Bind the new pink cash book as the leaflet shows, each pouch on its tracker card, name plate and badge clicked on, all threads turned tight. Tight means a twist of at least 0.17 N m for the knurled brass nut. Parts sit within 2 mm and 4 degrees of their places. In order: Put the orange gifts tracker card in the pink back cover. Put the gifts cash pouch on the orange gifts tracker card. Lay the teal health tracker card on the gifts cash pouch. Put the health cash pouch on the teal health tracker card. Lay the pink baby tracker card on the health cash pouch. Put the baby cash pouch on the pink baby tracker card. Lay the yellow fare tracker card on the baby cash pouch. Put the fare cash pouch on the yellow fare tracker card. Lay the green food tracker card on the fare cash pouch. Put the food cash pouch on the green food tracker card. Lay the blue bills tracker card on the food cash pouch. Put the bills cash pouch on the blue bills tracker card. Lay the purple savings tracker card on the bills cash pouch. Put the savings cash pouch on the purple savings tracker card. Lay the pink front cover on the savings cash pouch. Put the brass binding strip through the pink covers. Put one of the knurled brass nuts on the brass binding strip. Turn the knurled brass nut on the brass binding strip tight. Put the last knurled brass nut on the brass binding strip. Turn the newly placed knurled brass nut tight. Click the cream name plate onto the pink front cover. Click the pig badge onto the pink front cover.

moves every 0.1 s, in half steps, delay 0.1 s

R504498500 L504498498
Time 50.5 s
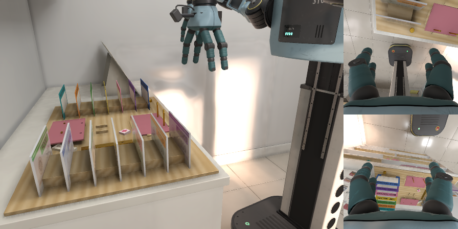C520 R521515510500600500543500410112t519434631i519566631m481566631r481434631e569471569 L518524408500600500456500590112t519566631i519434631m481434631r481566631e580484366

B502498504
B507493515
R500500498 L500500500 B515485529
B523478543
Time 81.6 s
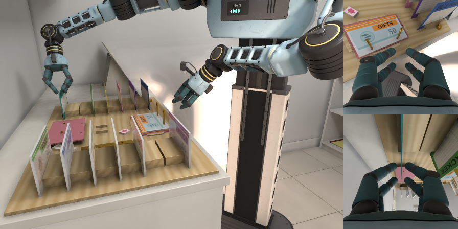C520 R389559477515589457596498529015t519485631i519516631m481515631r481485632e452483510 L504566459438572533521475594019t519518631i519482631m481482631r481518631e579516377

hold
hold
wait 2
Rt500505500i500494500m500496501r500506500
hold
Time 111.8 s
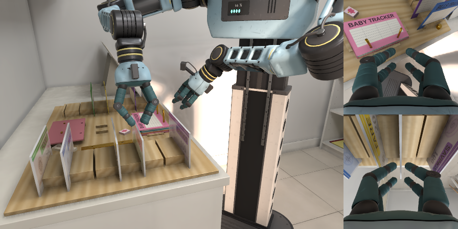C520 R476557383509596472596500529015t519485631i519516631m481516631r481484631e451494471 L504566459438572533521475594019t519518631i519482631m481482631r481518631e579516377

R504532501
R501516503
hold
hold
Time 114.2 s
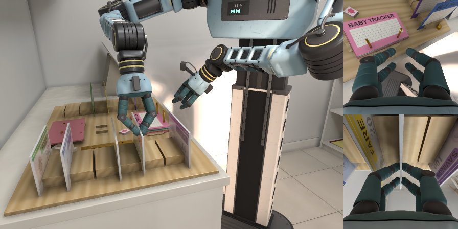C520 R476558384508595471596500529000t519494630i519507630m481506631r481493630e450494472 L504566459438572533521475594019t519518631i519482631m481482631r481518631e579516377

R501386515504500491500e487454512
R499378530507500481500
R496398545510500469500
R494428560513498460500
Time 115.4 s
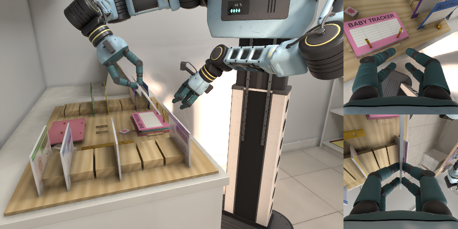C520 R473538410561578488578442523000t519494630i519507630m481506631r481493630e448486491 L505566459438571533521475594019t519518631i519482631m481482631r481518631e579516377

R492528572514498452500
R492528572516498453500
R492528572516500453500
R494528573515500454500
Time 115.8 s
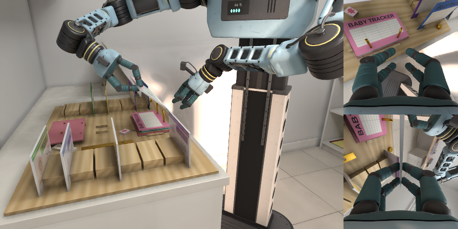C520 R472543423583556494556419517000t519494630i519507630m481506631r481493630e449489496 L505566459438572533521475594019t519518631i519482631m481482631r481518631e579516377

R494530573513500454500
R494532571513500454500i500456453
R495544569515500456500
R495554562513498460500
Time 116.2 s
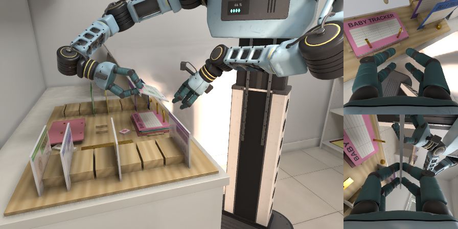C520 R470548435595532498532406510000t519494630i519507630m481506631r481493630e451494496 L505566459438572533521475594019t519518631i519482631m481482631r481518631e579516377

R499562549510498469500
R500566534507500477500
R503560520
R503548510
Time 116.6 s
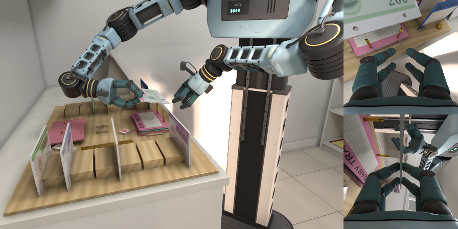C520 R470557442598518499518402506000t519494630i519507630m481506631r481493630e453500492 L504566459438572533521475594019t519518631i519482631m481482631r481518631e579516377

R505530504
hold
R504504501
hold
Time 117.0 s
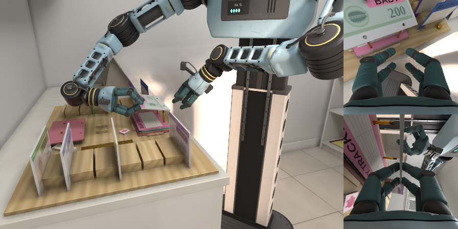C520 R470563442599517499517402505000t519494630i519507630m481506631r481493630e454505488 L505566459438572533521475594019t519518631i519482631m481482631r481518631e579516377

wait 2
R503500499
R501504498501500498500
R500508500
R498510499
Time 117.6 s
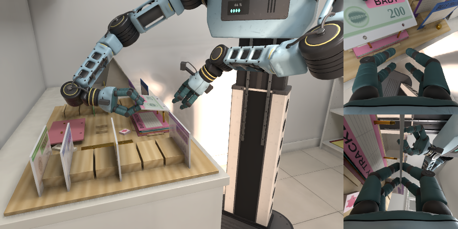C520 R470563442599516499516401505000t519494630i519507630m481506631r481493630e455506487 L505566459438572533521475594019t519518631i519482631m481482631r481518631e579516377

R500510500499500497500
R503510499
R502510501t500532475i500456452
R504512500499500502500
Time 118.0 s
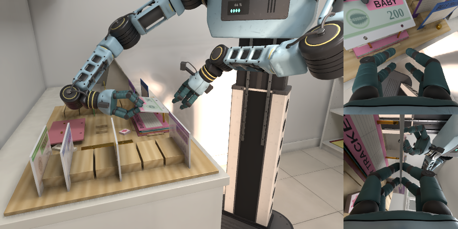C520 R469565442599515499515401505000t519494630i519507630m481506631r481493630e456508485 L504566459438572533521475594019t519518631i519482631m481482631r481518631e579516377

R502512501500500506500
R504510501499500508500
R504510501496500509500
R504510501496500511500
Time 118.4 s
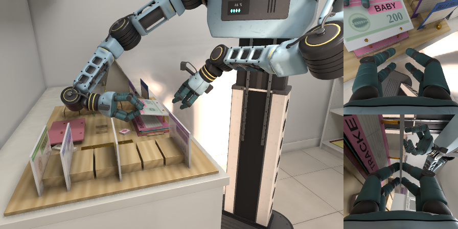C520 R469567442598517499517402506000t519494630i519507630m481506631r481493630e456508485 L505566459438571533521475594019t519518631i519482631m481482631r481518631e579516377

R504510501496500511500
R504510501496500511500
R504510501496500511500
R504510501498500512500
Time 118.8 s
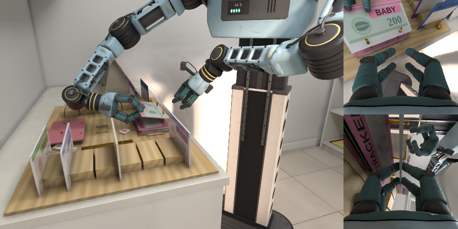C520 R470569442597523498523403508000t519494630i519507630m481506631r481493630e455507487 L505566459438571533521475594019t519518631i519482631m481482631r481518631e579516377

R502508501498500510500
hold
hold
hold
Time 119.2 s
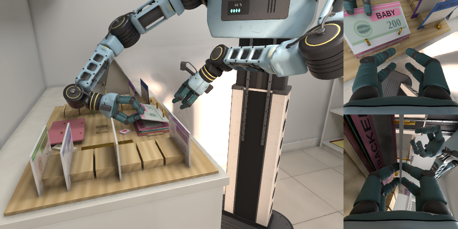C520 R470571442596528498528404509000t519494630i519507630m481506630r481493630e455506488 L505566459438571533521475594019t519518631i519482631m481482631r481518631e579516377

R504498501497500507500t500526483i500462466m500461466r500539467
R504498501494500517500t500509496i500484492m500484492r500516492
R506498502491500529500t500499500i500501500m500501500r500499500
R506498500489498539500t500497500i500503500m500503500r500497500
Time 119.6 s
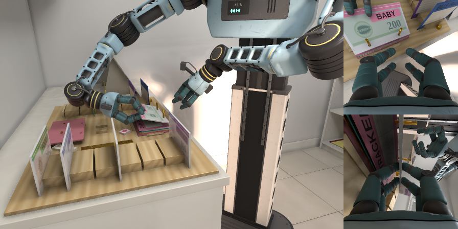C520 R470571442594533497533406510000t519493630i519507630m481506631r481492631e454505490 L504566459438572533521475594019t519518631i519482631m481482631r481518631e579516377

R503498499488498543500t500496500i500505500m500505500r500496500
R496496499487500544500t500493500i500507500m500509500r500494500
R480494497488500543500i500507500r500494499
R465488497487500540500i500504501m500505500r500496500
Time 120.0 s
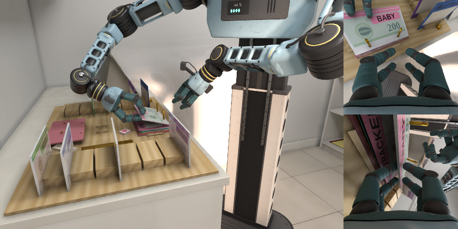C520 R469572442584554495554418516010t519487630i519513630m481513631r481486631e452497498 L505566459438571533521475594019t519518631i519482631m481482631r481518631e579516377

R456466513487502534500r500499500
R456440532487502529500
R457414552487502529500
R458398565485502528500
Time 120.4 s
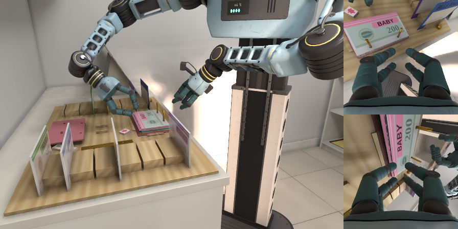C520 R461564446570570489571433522015t519485631i519516631m481516631r481484631e453484510 L504566459438572533521475594019t519518631i519482631m481482631r481518631e579516377

R456390571484502530500
R454388575484502530500e554402589
R451394578483502532500
R447404583482504532500
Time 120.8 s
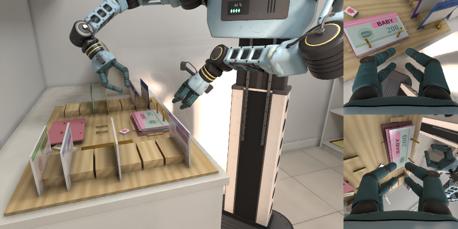C520 R453548456557580482581448526015t519484631i519516631m481516631r481484631e458471521 L505566459438571533521475594019t519518631i519482631m481482631r481518631e579516377

R444424592480504535500
R440446597479504537500
R437470598479504539500
R437492598479504539500e568478545
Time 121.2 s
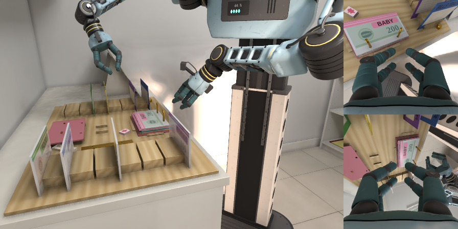C520 R441536473537588469592472529015t519484631i519516631m481516631r481484631e474456535 L505566459438571533521475594019t519518631i519482631m481482631r481518631e579516377

R442516589479502537500
R451534578483502532500
R465550559488502525500
R475558542493502519500
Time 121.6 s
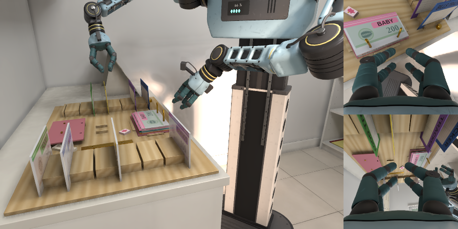C520 R433539485521589459595491530015t519484631i519516631m481516631r481484631e481455540 L505566459438572533521475594019t519518631i519482631m481482631r481518631e579516377

R486566525496502511500
R493568512
R498570506
R501568503501500503500
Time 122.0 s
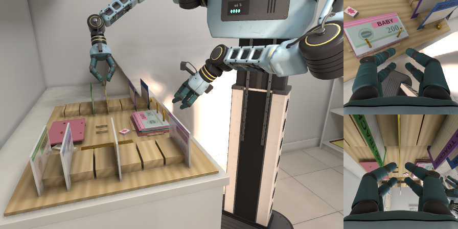C520 R430551489515589457596498529015t519484631i519516631m481516631r481484631e480459541 L505566459438571533521475594019t519518631i519482631m481482631r481518631e579516377

R502558501
R504546501
R504528501
hold
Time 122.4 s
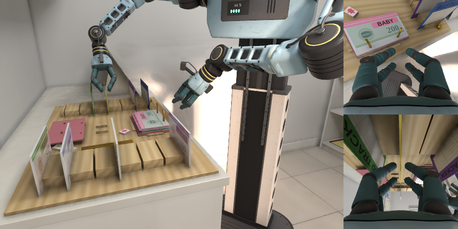C520 R430560489515589457596498529015t519484631i519516631m481516631r481484631e476462539 L504566459438572533521475594019t519518631i519482631m481482631r481518631e579516377

hold
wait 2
Rt500504501i500494500m500495500r500505500
hold
Rt500504500
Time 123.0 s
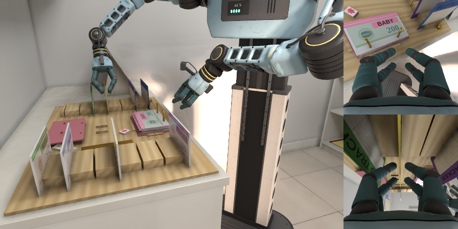C520 R430561489514589457596498529012t519486631i519514631m481514631r481486631e475463538 L505566459438572533521475594019t519518631i519482631m481482631r481518631e579516377

Rt499506500i500494500m500495500r500505500
Rt499506500i500494500m500495500r500505500
Ri500494500m500495500
Ri500499500m500495500r500505500
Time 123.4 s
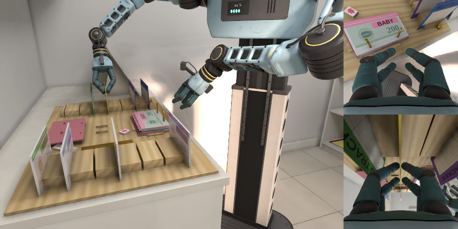C520 R430561489514589457596498529000t518492632i519508632m481509631r481491631e475463538 L505566459438572533521475594019t519518631i519482631m481482631r481518631e579516377

Rt500508496i500487494m500489495r500511495
R503498499t500522486i500467476m500469478r500531478
Rt500533474i500455455m500457457r500543457
Rt500534471i500453449m500455452r500545452
Rt500533473i500454450
R502490501m500456453r500544454e505502504
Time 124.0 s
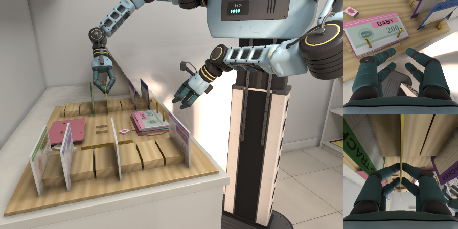C520 R430561489514589457596498529000t518495630i519506631m481505630r481495630e475463538 L505566459438572533521475594019t519518631i519482631m481482631r481518631e579516377

R502478501e512500509
R502452501
R503420499
R507390494500500496500
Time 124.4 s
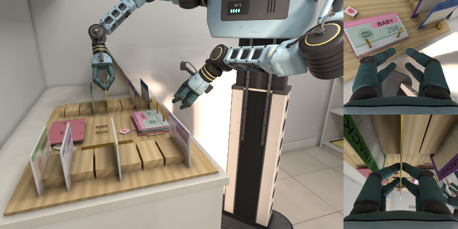C520 R430557489514589457596498529000t518495630i519506631m481505630r481495630e477462539 L504566459438572533521475594019t519518631i519482631m481482631r481518631e579516377

R513368488502500490500
R524372475505500481500
R535390460510500469500
R542422445511500459500
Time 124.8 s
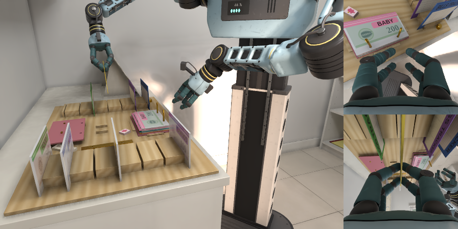C520 R432537487520589459596492528000t518495630i519506631m481505630r481495630e482455541 L505566459438571533521475594019t519518631i519482631m481482631r481518631e579516377

R548454437514500452500e451510471
R548482435513500449500
R550502436513500449500
R550516436512500451500
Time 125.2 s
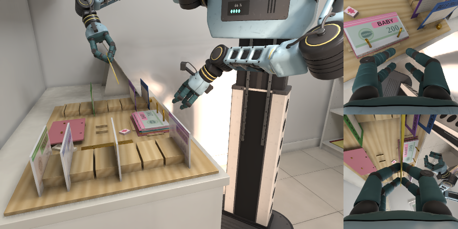C520 R439529477542584466590465526000t518495630i519506631m481505630r481495630e476455537 L504566459438572533521475594019t519518631i519482631m481482631r481518631e579516377

R552526436514500452500
R550534436514500452500
R550538436514500452500
R550540436514500452500
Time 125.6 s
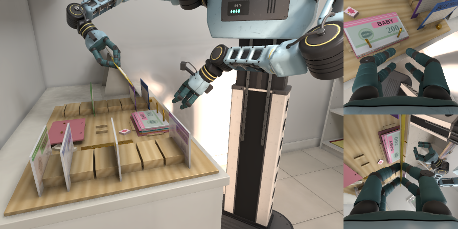C520 R448533466565571472576440523000t518495630i519506631m481505630r481495630e466462530 L505566459438571533521475594019t519518631i519482631m481482631r481518631e579516377

R552540436514500452500
R552540436514500452500
R553542439514500452500t501532474i500454449
R551542438514500452500
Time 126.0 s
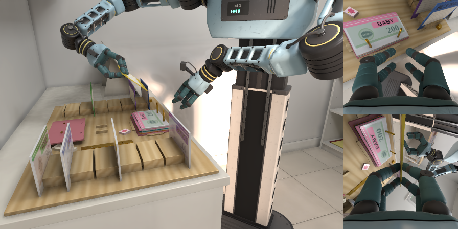C520 R456540455582552477556419517000t518495630i519506631m481505630r481495630e457473520 L504566459438572533521475594019t519518631i519482631m481482631r481518631e579516377

R551544438514500452500
R551550440513500456500
R547558445513500460500
R540566455511500466500
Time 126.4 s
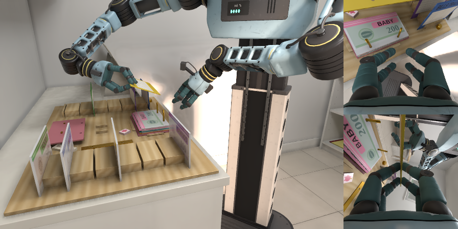C520 R465549444595527481529405509000t519495630i519506631m481505630r481495630e452490504 L504566459438572533521475594019t519518631i519482631m481482631r481518631e579516377

R530572466507500475500
R520568480506502485500e509558442
R512558490e509540454
R508540497
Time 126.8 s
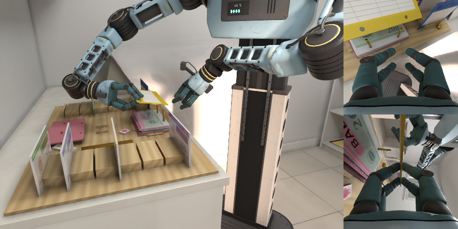C520 R469559440597516482517402505000t519495630i519506631m481505630r481495630e453500496 L504566459438572533521475594019t519518631i519482631m481482631r481518631e579516377

R504522500
R502508501499500502500
hold
hold
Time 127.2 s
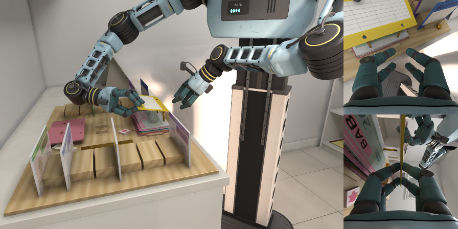C520 R469563439597515481517402505000t519495630i519506631m481505630r481495630e454503492 L505566459438571533521475594019t519518631i519482631m481482631r481518631e579516377

Rt500532475m500456452r500544453
hold
R504502500499500497500
R504506500500500496500
R504510500
R504512501499498497500
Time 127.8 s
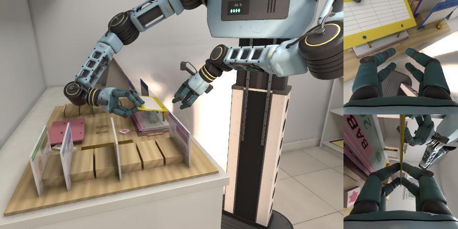C520 R469564439597514481515401505000t519495630i519506631m481505630r481495630e454504491 L505566459438572533521475594019t519518631i519482631m481482631r481518631e579516377

R504514501497498501500
R504512501498500506500
R504512500498500512500
R506510502495500518500
